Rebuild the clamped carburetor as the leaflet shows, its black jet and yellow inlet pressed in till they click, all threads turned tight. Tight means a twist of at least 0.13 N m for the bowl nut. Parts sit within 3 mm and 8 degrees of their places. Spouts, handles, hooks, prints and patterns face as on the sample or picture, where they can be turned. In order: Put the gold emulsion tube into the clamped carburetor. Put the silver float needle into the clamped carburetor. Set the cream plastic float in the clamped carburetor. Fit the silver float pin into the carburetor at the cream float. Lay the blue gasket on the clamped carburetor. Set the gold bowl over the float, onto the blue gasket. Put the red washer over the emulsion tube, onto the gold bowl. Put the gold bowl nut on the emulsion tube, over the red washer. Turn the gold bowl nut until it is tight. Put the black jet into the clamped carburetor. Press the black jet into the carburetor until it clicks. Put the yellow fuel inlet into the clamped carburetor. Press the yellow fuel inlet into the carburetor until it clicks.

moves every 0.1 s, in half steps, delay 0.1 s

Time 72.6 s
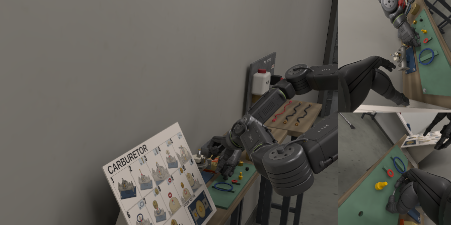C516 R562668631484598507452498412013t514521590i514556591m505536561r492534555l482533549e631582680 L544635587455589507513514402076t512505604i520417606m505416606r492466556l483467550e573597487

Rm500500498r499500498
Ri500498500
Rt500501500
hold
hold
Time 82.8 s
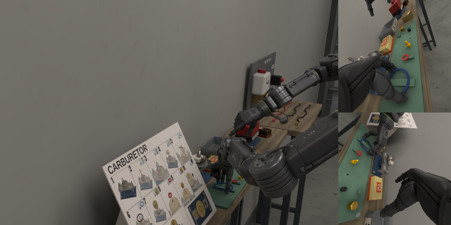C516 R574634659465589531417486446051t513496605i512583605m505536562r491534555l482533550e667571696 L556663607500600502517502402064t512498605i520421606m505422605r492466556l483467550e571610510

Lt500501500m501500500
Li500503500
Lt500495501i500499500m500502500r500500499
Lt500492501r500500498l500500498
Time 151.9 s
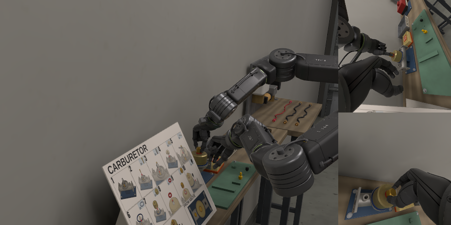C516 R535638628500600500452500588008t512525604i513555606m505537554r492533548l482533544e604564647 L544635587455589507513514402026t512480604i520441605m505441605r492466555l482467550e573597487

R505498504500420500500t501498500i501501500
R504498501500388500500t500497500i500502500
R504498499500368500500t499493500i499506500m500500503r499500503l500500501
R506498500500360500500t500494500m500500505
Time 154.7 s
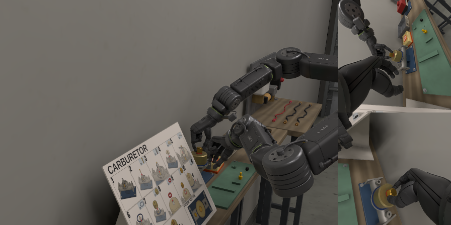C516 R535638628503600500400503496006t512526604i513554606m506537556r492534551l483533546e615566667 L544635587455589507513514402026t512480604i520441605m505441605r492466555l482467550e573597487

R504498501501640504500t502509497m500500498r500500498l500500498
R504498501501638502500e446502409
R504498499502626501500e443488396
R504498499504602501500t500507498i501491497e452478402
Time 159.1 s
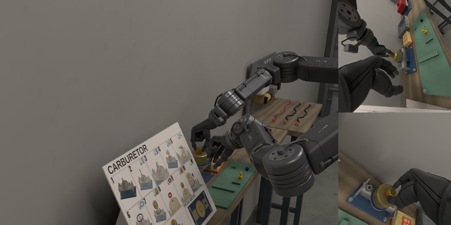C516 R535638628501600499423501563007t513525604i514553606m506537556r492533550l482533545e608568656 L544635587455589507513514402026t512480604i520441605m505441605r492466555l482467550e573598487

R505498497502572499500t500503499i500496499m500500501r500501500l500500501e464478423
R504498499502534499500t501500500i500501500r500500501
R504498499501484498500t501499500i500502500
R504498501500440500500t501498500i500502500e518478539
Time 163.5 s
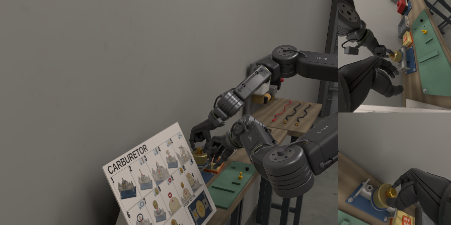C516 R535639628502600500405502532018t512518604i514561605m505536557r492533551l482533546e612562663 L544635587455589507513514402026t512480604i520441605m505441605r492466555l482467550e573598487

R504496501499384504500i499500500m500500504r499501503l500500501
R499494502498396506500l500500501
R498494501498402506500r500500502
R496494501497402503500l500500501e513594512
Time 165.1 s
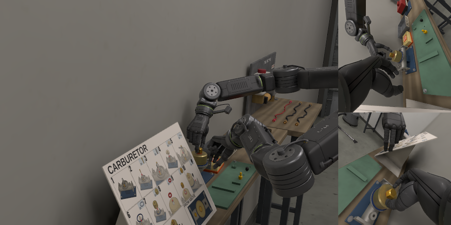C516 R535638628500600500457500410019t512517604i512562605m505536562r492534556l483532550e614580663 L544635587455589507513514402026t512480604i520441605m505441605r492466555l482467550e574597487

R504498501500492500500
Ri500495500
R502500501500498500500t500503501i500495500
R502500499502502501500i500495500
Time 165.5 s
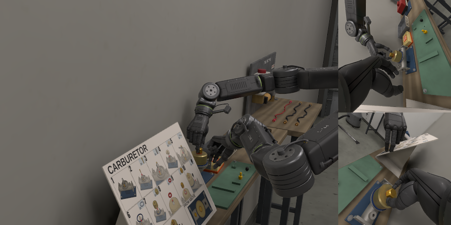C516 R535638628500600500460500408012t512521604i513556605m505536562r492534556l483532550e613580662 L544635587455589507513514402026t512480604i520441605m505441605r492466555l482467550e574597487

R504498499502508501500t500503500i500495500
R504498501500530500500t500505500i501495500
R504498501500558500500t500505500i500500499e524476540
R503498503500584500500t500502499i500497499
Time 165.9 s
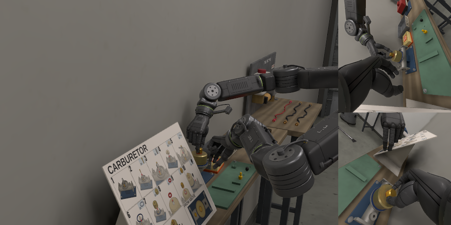C516 R535638628501600501447501415008t512524605i513554606m505536562r492534556l483532550e615578665 L544635587455589507513514402026t512480604i520441605m505441605r492466555l482467550e573597487

R506500502500600500500t501506498i501491498r500500499
R506498500498606501500t501511497i502485496m500500497r500500497l500500498
R507498498498604501500t501512497i503483495e495432503
R507500498498604501500m500500497l501500498
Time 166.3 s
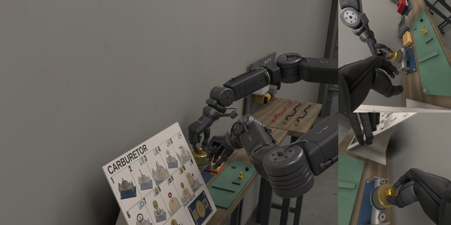C516 R535639628501600501410502457006t512526604i513553606m505536560r492534553l482532548e617567669 L544635587455589507513514402026t512480604i520441605m505441605r492466555l482467550e573598487

R506500500498610501500i503485495m500500497r500500498l501501498
R504498499499616502500t503510497r500500498
R504498499501622502500m500500497r500500498l500500498e466508452
R502498499501624502500
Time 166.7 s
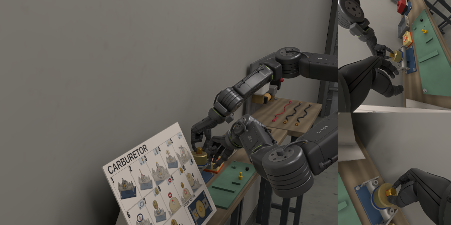C516 R535639628502600499401502511006t512527604i514554606m505536557r492534552l483533546e615565667 L544635587455589507513514402026t512480604i520441605m505441605r492466555l482467550e573598487

R502498499501626502500i501484495m500500498r500500498l500500498e450508421
R502500499502620501500e449502410
R505500497504608499500m500501498r500500498l500501499e451490404
R505498497504584499500t501507498i501492497m500500499r500500499e461486413 Le498500501
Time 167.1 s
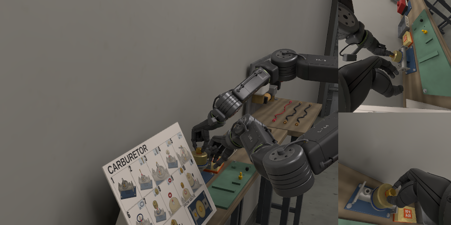C516 R535639628500600498430501571007t512525604i513552606m506536554r492534550l482533544e608565657 L544635587455589507513514402026t512480604i520441605m505441605r492466555l482467550e573597487

R504498499502552499500t500501500i501500500m500500501r500500501l500500501
R504498499502512501500t500499500i501501500
R504498499500472500500i500501500
R504498501500436500500t501498500i500501500
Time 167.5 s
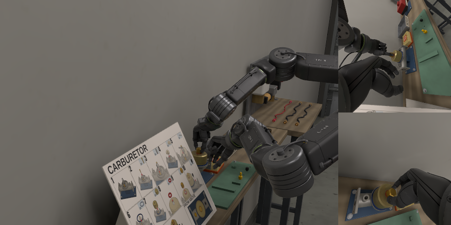C516 R535639628500600500448500585009t512524604i514555606m506537555r492534550l482533545e604563648 L544635587455589507513514402026t512480604i520441605m505441605r492466555l482467550e573597487

R504498501500408500500t500497500i500502500e533502572
R504498501500392500500t500493500i500508500m500500503r500500502l500500501e547514589
R504498501500384500500i499506499m500500505r500500503l500500502
R504496501499386502500m500500505l500500503
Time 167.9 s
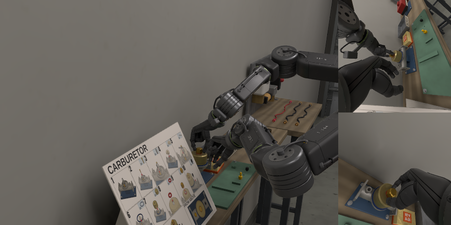C516 R535639628501600500414501552016t512519604i514560606m506536557r492533551l482533545e609563657 L544635587455589507513514402026t512480604i520441605m505441605r492466555l482467550e573597487

R504496501499394502500m500500504r500500503
R504496501499418504500l500500502e522494532
R501496502499448504500m500500502
Rr500500501l500500501
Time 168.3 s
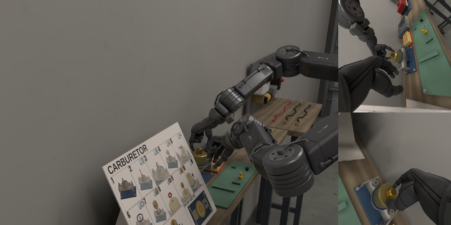C516 R535638628500600501400500496020t512517604i513562605m506536562r492533555l482533549e615562667 L544635587455589507513514402026t512480604i520441605m505441605r492466555l482467550e573597487

R502498501l500500501
hold
hold
R504500499500492500500t501502500i500499500
R504500499500486500500t501505500i500496500
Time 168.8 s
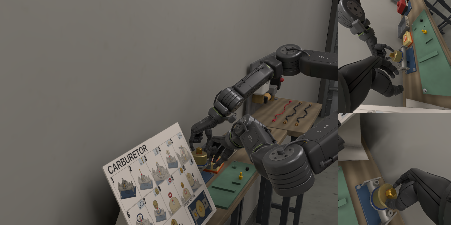C516 R535638628500600500400500492020t512517604i513562605m506536562r492533555l482533550e616562667 L544635587455589507513514402026t512480604i520441605m505441605r492466555l482467550e573597487

R502500501500486500500t500505500
Rt500504500i500496500
R502498501500498500500t500504500i500496500
R504500499500502500500t500504500i500496500
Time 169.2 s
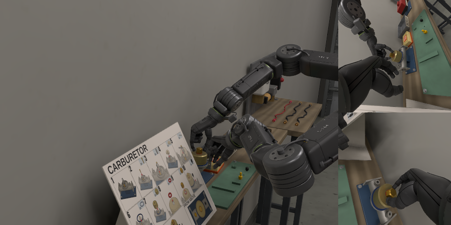C516 R535638628500600500401500485013t513522604i513558605m506536562r492533555l482533550e616562668 L544635587455589507513514402026t512480604i520441605m505441605r492466555l482467550e573597487

R504500499501510498500t500504500i500496500
R504498499500516500500t500504500i500496500
R504498501500522500500t501505499i501495499
R504498501500528500500t502518493i503482493m500500498r500501498l501500499
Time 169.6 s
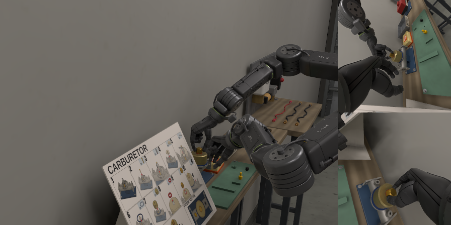C516 R535638628500600500400500491008t512525605i513555606m506536562r492533555l482533550e615563667 L544635587455589507513514402026t512480604i520441605m505441605r492466555l482467550e573597487

R502500501500530500500t504530485i506470485m500500497r500500497l501500498
R502498499500530500500t504532483i506468482
R504498499500530500500t505533483i507468483m500500497r500500498l500500498
R504498501500530500500r500500498l500500498
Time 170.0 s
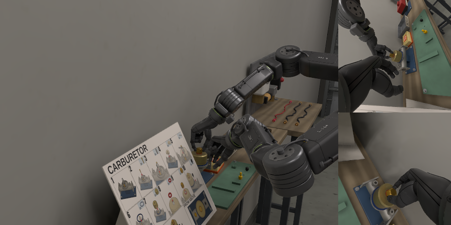C516 R535639628501600500400501505005t512527604i513553605m506536560r492534553l482533548e615563666 L544635587455589507513514402026t512480604i520441605m505441605r492466555l482467550e573597487

R504498501500530500500m500500497r500500498
R504498501500530500500r500500498l500500498e490500485
R504498501500532500500
R504498501500532500500m500500497r500500498l500501498
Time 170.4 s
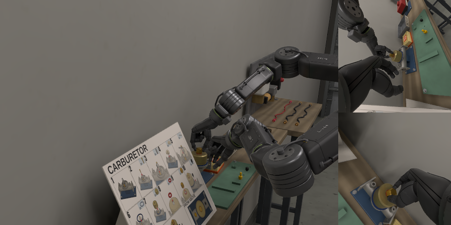C516 R535639628501600500403501524005t512527604i513553605m506537556r492534550l482533545e613564664 L544635587455589507513514402026t512480604i520441605m505441605r492466555l482467550e573597487

R504498501500532500500
R504498501500530500500
R504498501500530500500m500501499r499501499l500501499
R504498501500530500500
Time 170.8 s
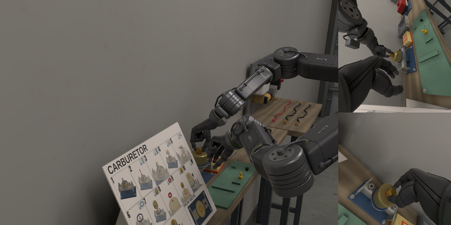C516 R535639628501600500409501541005t511527604i513553605m506537554r492534549l482534544e611565661 L544635587455589507513514402026t512480604i520441605m505441605r492466555l482467550e573597487

R503498503502530501500
R504498501502530501500
R503498503500532500500t509533483m500500499r500501499e488500478
R505498504500532500500
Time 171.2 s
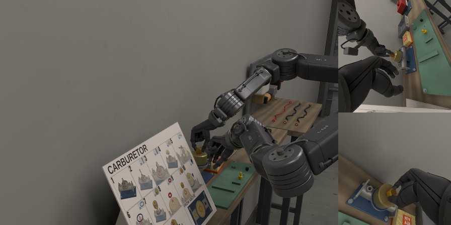C516 R535639627500600500417500556005t510527604i513553605m506538553r491534548l482535543e609565658 L544635587455589507513514402026t512480604i520441605m505441605r492466555l482467550e573597487

R505498504500532500500
R506498502500530500500
R504498501500530500500
R506498502500530500500
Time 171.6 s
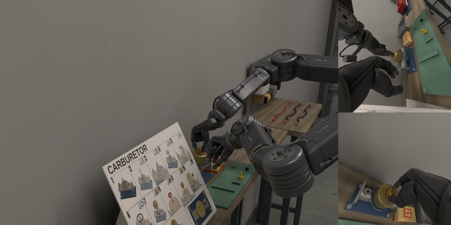C516 R535639628500600500427500568005t510527604i513553605m506537552r491535547l482535543e608565656 L544635587455589507513514402026t512480604i520441605m505441605r492466555l482467550e573597487

R506498502500532500500e486500471
R506498502500532500500t511533482r500501499e483488466
R506498502500532500500e482484461
R506498502500532500500e483484459 Le499496502
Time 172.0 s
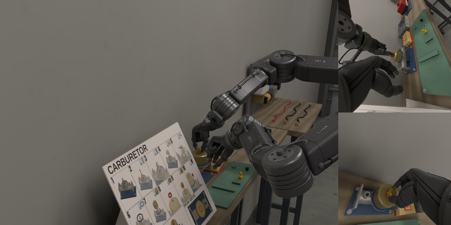C516 R535639627500600500441501581005t509527604i513553605m506537552r491536547l482535543e605565650 L544635587455589507513514402026t512480604i520441605m505441605r492466555l482467550e573597487

R506498502500532500500
R505498504500532500500
R506498502500530500500t513533482i506469483
R506498502500532500500
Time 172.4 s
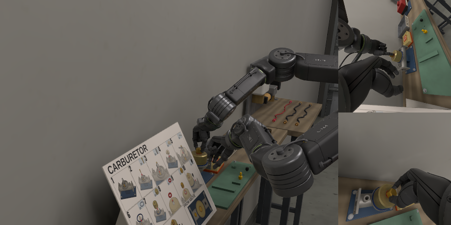C516 R534639628500600499456501590005t507527604i514552605m506537552r492536547l482535543e603564645 L544635587455589507513514402026t512480604i520441605m505441605r492466555l482467550e573597487

R508498502500532500500t515534481e488502463 Le498500501
R506498502500530500500e488492457
R506498502501522498500
Rt517534481
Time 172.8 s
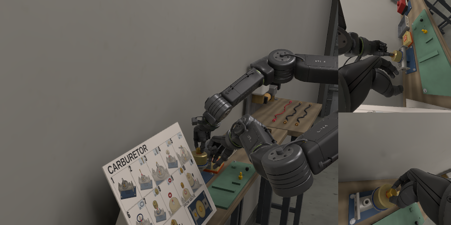C516 R534639628500600499470500595005t507527603i515552605m506537552r492536547l482535543e602564641 L544635587455589507513514402026t512480604i520441605m505441605r492466555l482467550e573597487

R508498502500506500500
hold
hold
Rt519534480
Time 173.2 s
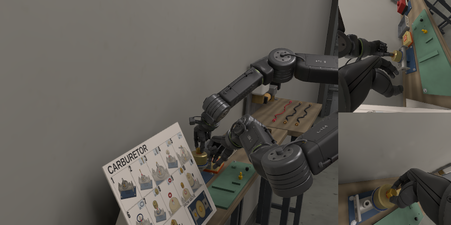C516 R534639628500600500475500597005t506527603i515552605m506537552r492536547l482535543e602563639 L544635587455589507513514402026t512480604i520441605m505441605r492466555l482467550e573597487

R506498502500500500500
hold
R504498501
hold
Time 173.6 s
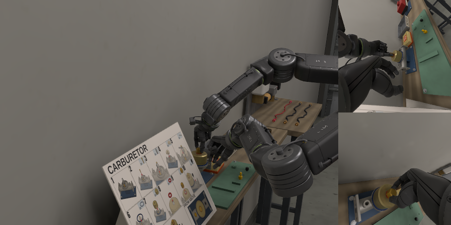C516 R534639628500600500474500597005t508527603i515552605m506537552r492536547l482535543e602563639 L544635587455589507513514402026t512480604i520441605m505441605r492466555l482467550e573597487

R504498501500500500500
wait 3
Rt514526489i503477490
Rt505508498i500493498
Rt500499500i501500500
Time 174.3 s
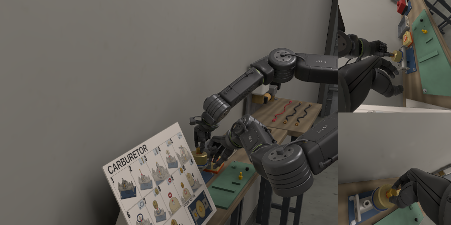C516 R534639628500600500473500596006t507527604i514553605m506537552r492536547l482535543e602563639 L544635587455589507513514402026t512480604i520441605m505441605r492466555l482467550e573597487

Rt501499500i501501500
Rt501499500i500502500
Rt501498500i500502500
Rt503493500i500506500m500500502r500500501l500500501
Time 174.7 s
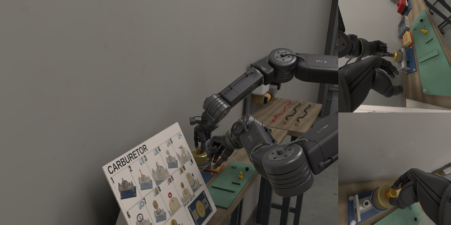C516 R534639628500600500474500597009t506524604i515555605m506537552r492536547l482535543e602563639 L544635587455589507513514402026t512480604i520441605m505441605r492466555l482467550e573597487

Rt504491500i499509500m500499505r500499503l501498502
Rt504494500i498507500r500498506l500498504
Rt503498501i498502500m499500505r500500504l500499503
Ri499498500m499500505r500500502
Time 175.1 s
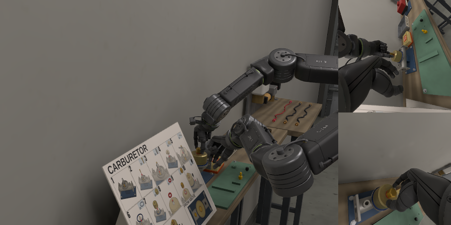C516 R534639628500600500474500597021t511516604i513564605m506537558r492534552l482533546e602563639 L544635587455589507513514402026t512480604i520441605m505441605r492466555l482467550e573597487

Rm500500504r500500502l500500501
Rm500500503l500500501
Rt501500500l500500501
Rr500500502l501500501
Rl501500501
Rl500500501
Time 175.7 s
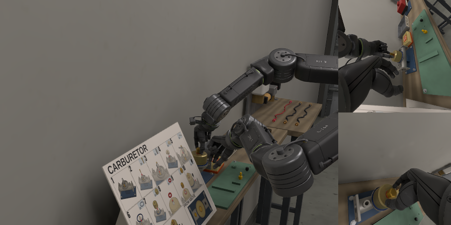C516 R534639628500600500474500597020t513517605i513562605m505536562r492534555l482533549e602563639 L544635587455589507513514402026t512480604i520441605m505441605r492466555l482467550e573597487

R504494501r500499501l500500501
R506490502500502500500l500500501
R508480502500500500500
R511470505500494500500i500501500
R520468510500484500500t500494500i500506500e510462528
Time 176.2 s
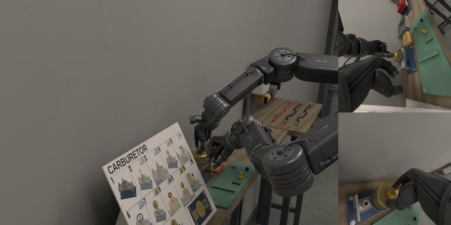C516 R535637628500600500475500597020t513517605i513562605m505536562r492534556l482533550e602562640 L544635587455589507513514402026t512480604i520441605m505441605r492466555l482467550e573597487

R531474515500472500500t500488500i500512500e520452546
R546488522500462500500t500484500i500515500e527450558
R557504527498456499500t500483500i500517500
R566518532499452498500t500484498i500516498
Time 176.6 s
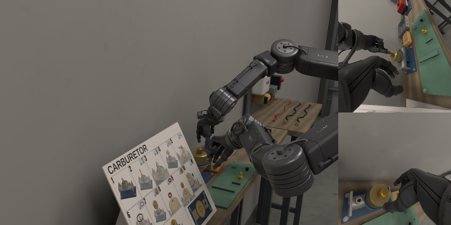C516 R538633630499600500462499592036t512506605i513573605m505537562r492533556l482533550e604555646 L544635587455589507513514402026t512480604i520441605m505441605r492466555l482467550e573597487

R569524533499450498500e543490581
R569528533501450498500
R570530531500450500500
R570532531498450499500t500499500e557520583
